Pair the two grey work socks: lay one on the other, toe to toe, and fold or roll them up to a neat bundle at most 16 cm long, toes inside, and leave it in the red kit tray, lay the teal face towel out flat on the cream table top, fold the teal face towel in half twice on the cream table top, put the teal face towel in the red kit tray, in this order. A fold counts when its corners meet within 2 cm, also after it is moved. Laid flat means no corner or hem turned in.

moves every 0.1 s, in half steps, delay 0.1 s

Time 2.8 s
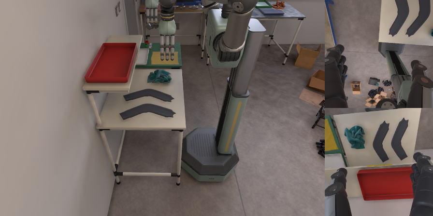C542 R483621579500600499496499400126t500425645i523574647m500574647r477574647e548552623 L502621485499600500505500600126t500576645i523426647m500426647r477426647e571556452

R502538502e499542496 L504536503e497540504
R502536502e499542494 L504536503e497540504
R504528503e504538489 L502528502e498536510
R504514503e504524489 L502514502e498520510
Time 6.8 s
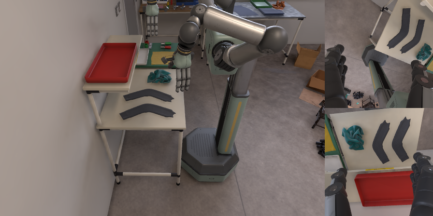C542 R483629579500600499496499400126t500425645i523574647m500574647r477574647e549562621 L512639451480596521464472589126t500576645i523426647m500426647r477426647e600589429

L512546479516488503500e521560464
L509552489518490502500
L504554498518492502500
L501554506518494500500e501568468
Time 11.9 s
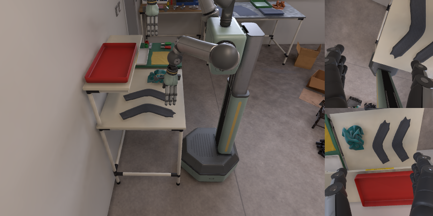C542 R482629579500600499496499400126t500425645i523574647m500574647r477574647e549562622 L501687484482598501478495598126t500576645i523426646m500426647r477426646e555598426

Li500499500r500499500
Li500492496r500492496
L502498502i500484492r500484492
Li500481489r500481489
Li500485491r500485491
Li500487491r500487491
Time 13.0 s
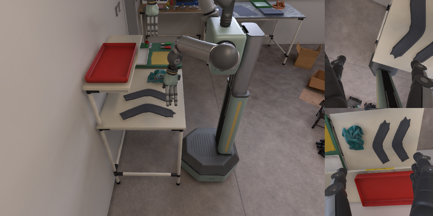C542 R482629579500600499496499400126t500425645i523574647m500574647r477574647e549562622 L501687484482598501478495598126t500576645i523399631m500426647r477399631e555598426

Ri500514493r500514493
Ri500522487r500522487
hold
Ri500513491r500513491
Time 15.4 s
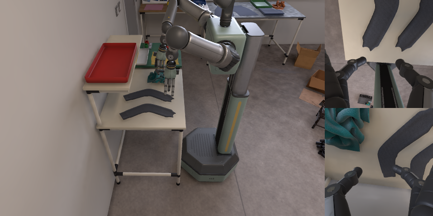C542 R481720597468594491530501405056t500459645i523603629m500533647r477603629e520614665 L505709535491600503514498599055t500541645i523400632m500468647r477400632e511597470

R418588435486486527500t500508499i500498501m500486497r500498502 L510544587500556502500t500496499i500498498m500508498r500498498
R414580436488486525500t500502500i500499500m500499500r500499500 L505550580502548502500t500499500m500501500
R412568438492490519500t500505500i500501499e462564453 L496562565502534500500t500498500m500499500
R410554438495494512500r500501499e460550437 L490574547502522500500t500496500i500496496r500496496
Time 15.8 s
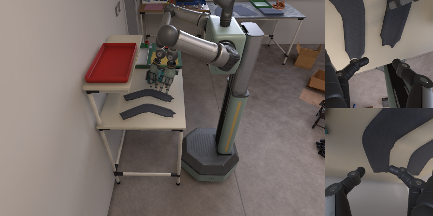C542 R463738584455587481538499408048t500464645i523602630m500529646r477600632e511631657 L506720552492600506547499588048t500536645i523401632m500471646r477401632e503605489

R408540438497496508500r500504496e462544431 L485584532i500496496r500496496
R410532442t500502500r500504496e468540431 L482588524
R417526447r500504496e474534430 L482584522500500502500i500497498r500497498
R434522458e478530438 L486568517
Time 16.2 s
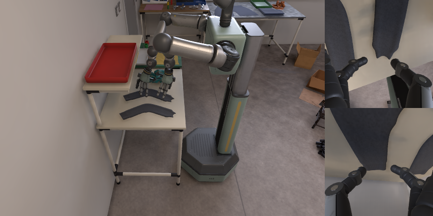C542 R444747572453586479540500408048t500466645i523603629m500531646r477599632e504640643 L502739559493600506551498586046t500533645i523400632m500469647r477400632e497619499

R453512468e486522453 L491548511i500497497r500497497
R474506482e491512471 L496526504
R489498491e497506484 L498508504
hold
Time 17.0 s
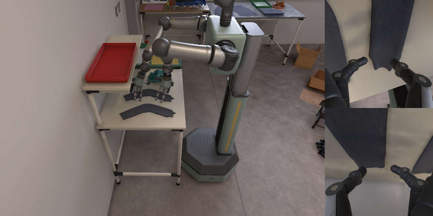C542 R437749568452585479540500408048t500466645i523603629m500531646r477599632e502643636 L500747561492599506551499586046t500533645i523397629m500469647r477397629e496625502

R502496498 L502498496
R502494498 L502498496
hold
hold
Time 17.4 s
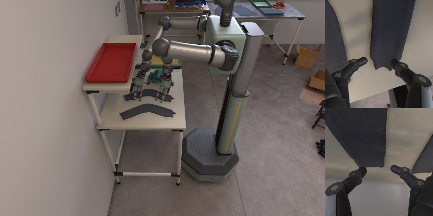C542 R437748568452585479540500408048t500466645i523603629m500531646r477599632e502642636 L500747560492599506551499586046t500533645i523397629m500469647r477397629e496625501

hold
R502504500 L502504500
R502510500 L500512500
R500520500 L498524498
R498528502498502502500 L496532500e496534496
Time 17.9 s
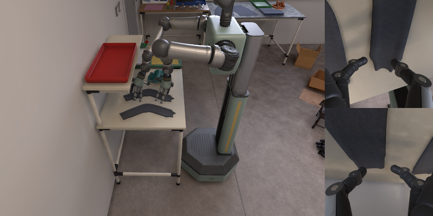C542 R436751568452585479540500408048t500466645i523603629m500531646r477600632e502644635 L499750560492599506551499586046t500533645i523397629m500469647r477397629e496627502

R500532502 L496536500e495548490
R500530504498500502500e499522490 L496534500502502500500e495548488
R500520500498500502500e499514490 L496524500e495536492
R502512500 L500516500e498528496
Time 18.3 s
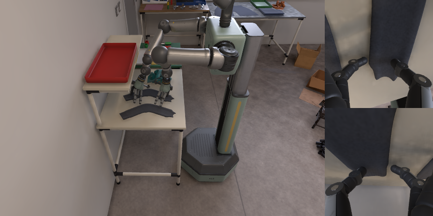C542 R436757568450584478539499408047t500466645i523603629m500531646r477600632e502648635 L498757560492599507552498585046t500533645i523397629m500469646r477397629e495636500

R504508500 L502508500e499518494
R502508500500500500500
hold
Rt500500501
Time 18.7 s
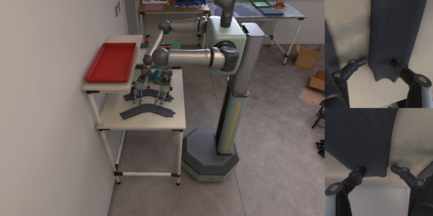C542 R436757568449584479539500408048t500466645i523603629m500531646r477599632e502649634 L498757561492599507552498585046t500532645i523397629m500469646r477397629e495637499

Rt500501501m500499500r500503497 Lt500499501m500501501
R502508502t500504500m500495500 L502508500t500496501m500504501
R500508504498498498500t500505500e505516510 L504508502
R501506506m500495500e508522517 L504508504t500495500
R501506506t500504500m500495500e505516512 L504508504498500500500t500494500m500505500
R500506504496498496500t500504500m500496500e503514506 L504508504t500494500m500505500
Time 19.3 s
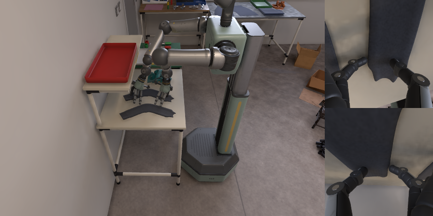C542 R435757569449583478539500408039t500470644i523603629m500527646r477599633e503651637 L498757561492599507552498585043t500529645i523397629m500469647r477397629e495637501

R500506504m500496500 L504508502t500495500m500505500
R500506504t500504501m500496500 L504508502t500495500m500505500
R500506504m500496500 Lt500495500m500505500
R500506504t500503501m500496500 L504506502t500495500m500505500
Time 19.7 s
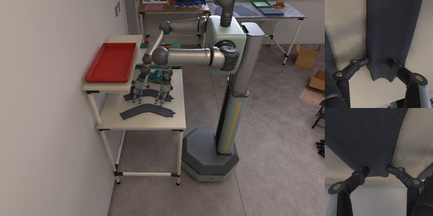C542 R435757570450584477540498408031t500474644i523603629m500522646r477599633e504651638 L499757562492599507552498585033t500524645i523397629m500473646r477397629e495637501

R500506504498498498500t500504500m500496500 L504506502m500505500
R500506504t500504500m500496500 L504506502t500496500m500505500
R500506504496498496500m500496500 Lt500496500
R500504504t500503501m500495500 L504506502498498502500m500504500
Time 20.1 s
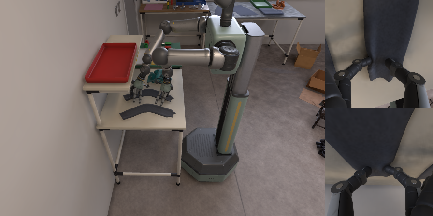C542 R434757571451584476541498409022t500478644i523603629m500518646r477599633e504651640 L500757563492599507552498585024t500520644i523397629m500479646r477397629e495637502

R500504504t500503501 L504504502t500497500m500504500
R500504504t500503501m500495500 L504504502498500500500t500497501m500504500
R500504504498498498500t500503501m500495500 L504504502t500497501m500504500
Rt500504501m500495500 L504504502m500504500
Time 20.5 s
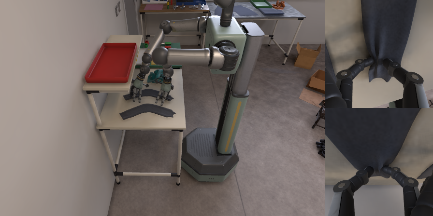C542 R434757573452584475541496409013t500482644i523603629m500513647r477599633e504651641 L500757564492599506552499586015t500516644i523397629m500483646r477397629e495638504

R500504504t500504501m500495500 L504504502t500497501m500504500
R500504504498500498500t500504500m500495500 L504504500498500502500t500497501m500504500
Rt500505500m500495500 L504504500t500497501m500505500
R502504500498498498500t500505500m500495500 Lt500497501m500505500
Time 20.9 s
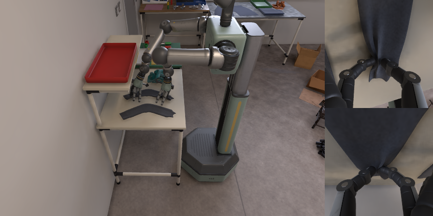C542 R434757574452584473541495409004t500486645i523603629m500508647r477599633e505651642 L501757565491599506552499586007t500512644i523397629m500487646r477397629e495638505

Rm500494499 L502504498t500497501m500505500
Rt500505500m500493499 Lt500496501m500505500
Rt500505500 Lt500501501m500506500
Rt500506498i500499501m500489495r500503497 Lt500502500m500507499
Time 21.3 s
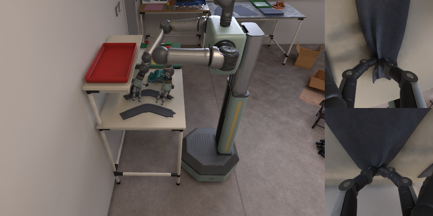C542 R433757574452583472542494409000t500489646i523603629m500506648r477599633e505651642 L501756565491599506552499586002t500509645i523397629m500490648r477397629e495638505

Rt500516492i500495504m500474485r500501499 Lm500508499
Rt500524486i500494505m500463474r500498502 L502504496m500508499
R504500496500500500500t500526485i500494505m500461472r500495504 L504498496m500508499
R503490494i500494505r500495504 L503490494t500492497i500501501m500513494r500501501
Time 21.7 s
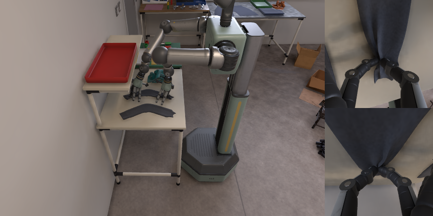C542 R433757573452583472542494409000t500490645i523598633m500505648r477596635e505651642 L501756565491599506552500586001t500512645i523397629m500494648r477397629e495637505

R503476488i500494505r500495504 L503476490t500482492i500505505m500526484r500505505
R503464484500498502500t500522488i500493505m500465477r500495503 L503464486500498500500t500473486i500506505m500536474r500506505
R504458482500498504500t500517492i500493504m500473485r500495503 L505460484t500473485i500506505m500538472r500506505
R505464484t500513494i500493504m500479489r500496502 L503464484t500477488i500506505m500534477r500506505
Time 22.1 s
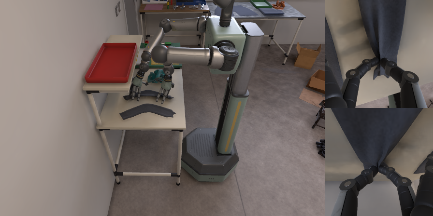C542 R434750570452583472543495410000t500490645i523590639m500505648r477589640e504648642 L501750562491599506551500586000t500511645i523403634m500494648r477403634e495632501

R501472488i500493504r500495503 L501474490t500483492i500506505m500526485r500506505
R499482492i500493504r500495503 L501484494t500486494i500507505m500521489r500507505
Ri500493504r500495503e497492494 L502494498i500506504r500506504
hold
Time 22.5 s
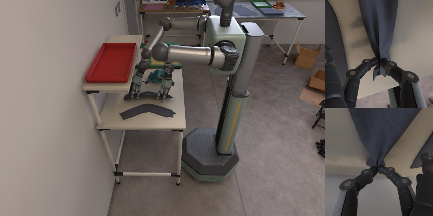C542 R434747569451583472543495410000t500489645i523582643m500505648r477584643e504645642 L501746561491599506551500586000t500511645i523410639m500494648r477410639e495630499

Li500504502r500504502
Li500504503r500504503
Li500505503r500505503
hold
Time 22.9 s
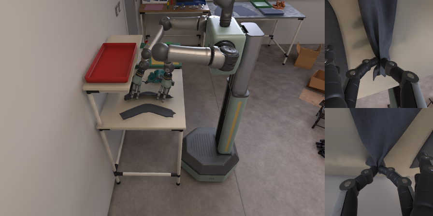C542 R434746569451583472543495410000t500489645i523579645m500505648r477582644e504645642 L501746561491599505551500586000t500511645i523414642m500494648r477414642e495630499

R504500500 Li500499499r500499499
L502500500i500500499r500500499
R502500500 Li500501500r500501500
R502500500500500502500 Li500503501r500503501
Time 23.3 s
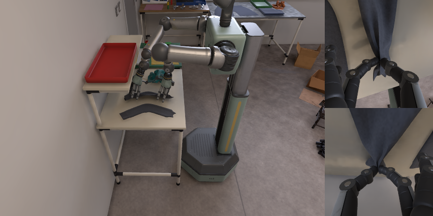C542 R434747569451583472543495410000t500489645i523579645m500505648r477582644e504645642 L501746561491599505551500586000t500511645i523416642m500494648r477416642e495630499

Li500505502r500505502
hold
Li500504502r500504502
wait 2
R501496492 L503498494500498500500
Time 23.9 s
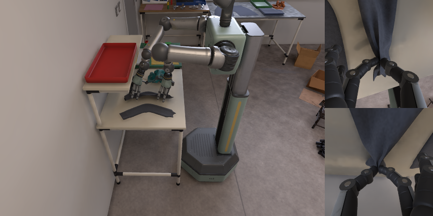C542 R434747569451582472543495410000t500489645i523579645m500505648r477582644e504645642 L501746561491599505551500586000t500511645i523422645m500494648r477422645e495630499

R500494482500498502500 L505496486
R499490464500498504500 L505492469500498500500
R497486444503498508500 L508488451500498500500
R493486426503496508500 L510486437500496500500
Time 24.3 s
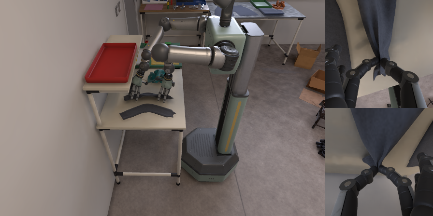C542 R433745562449581472544497410000t500489645i523579645m500505648r477582644e503646637 L502745555491599505550500587000t500511645i523422645m500494648r477422645e496628494

R494488412501496508500e485504427 L511486427500494500500
R494492412501496508500e489508425 L513490422
R494494408501496506500e493518420 L513496421500496500500
R496502414502496502500e497520420 L509504427500494500500e517510422
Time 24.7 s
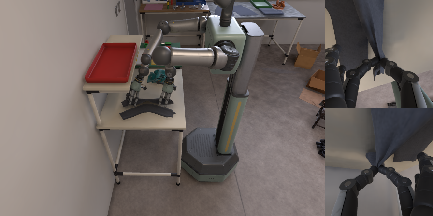C542 R431744543446579471547500412000t500489645i523579645m500505648r477582644e500647621 L504743538491599505546500589000t500511645i523422645m500494648r477422645e498625478

R499508420502496500500e501522420 L508510433e521530418
R502516432500496496500e505524427 L505516441498496500500e521540426
R505524447499496492500 L498524454500496500500e519544442
R508526461499498492500 L495530466e516542454
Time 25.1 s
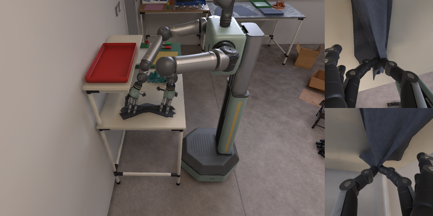C542 R431748527449581470550499413000t500490645i523579645m500505648r477582644e501652606 L504747525491599505543500590000t500511645i523422645m500494648r477422645e502633462

R512528475499498490500 L492530479500498500500
R511522485499498492500 L491522489
R511516493499500494500 L493516495498498500500
R506506499 L498508498
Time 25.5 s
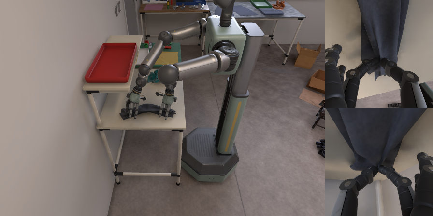C542 R433753523454584469550496414000t500489645i523579645m500505648r477582644e502656600 L502752521491599504542500591000t500511645i523422645m500494648r477422645e504638459

R504500502500500498500
hold
hold
R502498502
hold
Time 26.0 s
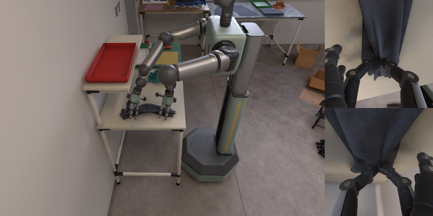C542 R433753523455584469550495414000t500489645i523579645m500505648r477582644e502656600 L502753521491600504542500591000t500511645i523422645m500494648r477422645e504638459

hold
R502498504 L500498504
L501498506
hold
L502498502
hold
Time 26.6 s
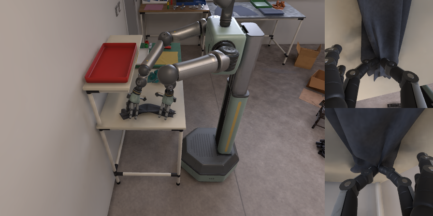C542 R433753523455584469550495414000t500489645i523579645m500505648r477582644e502656600 L502753522491600504542500591000t500511645i523422645m500494648r477422645e504638459

Rt500512494m500479489 Lt500487494i500499500m500520489r500499500
R504498502t500503497i500507496m500492494r500506496 L500498500t500497497i500492496m500508494r500492496
R506498499t500486500i500517490m500514499r500515490 L500498498t500513500i500482489m500487498r500482489
R508498495t500477500i500517490m500527499r500515490 L497498494t500524500i500482489m500474499r500482489
R509498491t500475500i500512491m500529500r500513491 L495500492t500525500i500485490m500472500r500485490e507514483
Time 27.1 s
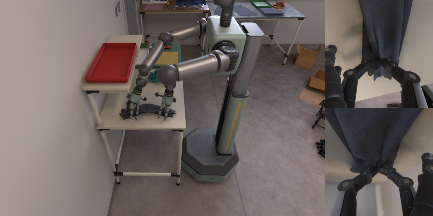C542 R433753522455584469550495414017t500481645i523593637m500515647r477594636e502656600 L501753521491600504542500591018t500520645i523408637m500484646r477408637e504638458

R511498491t500483500i500507494r500509493 L495500492t500517500i500490492m500481500r500490492e510522477
R511500493i500507494m500509500 L495500490t500508500i500494495r500494495e508516481
R509500493t500497500m500503500r500503497 L495500492m500498500
R509500493 L495500494
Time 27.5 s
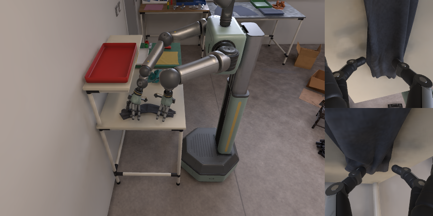C542 R435754520455584470550496414052t500465645i523601630m500534647r477602630e503657598 L500753518491600504542500591052t500535645i523398629m500466646r477398629e506641454

R508494495 L496498496
R508498497r500503497 L500500496
hold
hold
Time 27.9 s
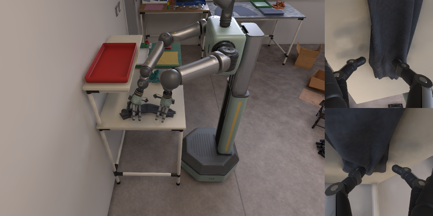C542 R436754519455584469550495414052t500464645i523602630m500534647r477600631e503657598 L499753518491600504542500591052t500536645i523397629m500466647r477397629e506641453

hold
R502490502 L502488502
R504480504 L502478502500498500500
R513470511502500500500 L502468502500488500500
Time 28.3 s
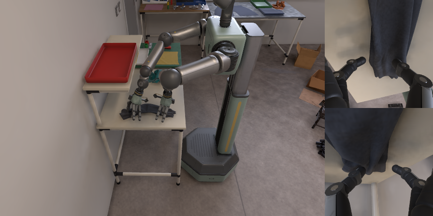C542 R436752519455584469550495414052t500464645i523602630m500534647r477600631e502656599 L499751518491600504542500591052t500536645i523397629m500466647r477397629e507639453

R524464522506500499500 L506464503502472498500
R539466537510500497500 L511470507502450498500
R555468549514500497500e491460535 L513480507502430496500
R566474560516500495500e492458541 L515488511501418494500
